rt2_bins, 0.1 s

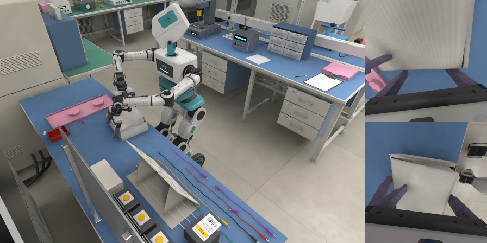R 512 15 900, 10 22 -97, -99 9 -8, 127. L 666 62 849, 22 -32 -92, 16 94 -29, 124. Base. Camera 1107 1333 1909, -51 -60 -62, -76 65 0

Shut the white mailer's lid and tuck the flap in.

0 128 128 128 128 128 128 3 128 128 128 128 128 128 8 128 128 128
